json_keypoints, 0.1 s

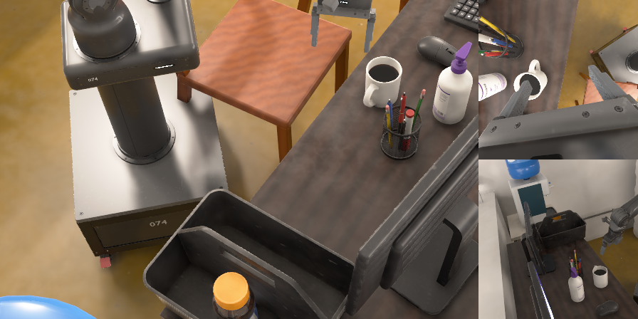R 334 531 187, 32 -15 -94, -36 -93 2, 103. Camera 1439 243 1467, -55 2 -83, 16 98 -9
{"arm": {"points": [295.7, 549.0, 299.5, 356.2, 588.8, 185.8, 312.5, 473.8, 188.8]}}

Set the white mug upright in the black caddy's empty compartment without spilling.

{"arm": {"points": [284.0, 562.0, 292.5, 341.2, 611.5, 180.9, 317.0, 490.9, 182.7]}}
